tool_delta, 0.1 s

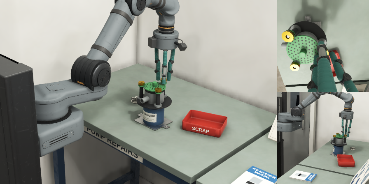R 117 731 1736, -1 100 0, 3 0 100, 34. Base. Camera 912, 1 42 91, 100 -2 0

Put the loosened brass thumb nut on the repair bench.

R499499500500500559500 B500500500
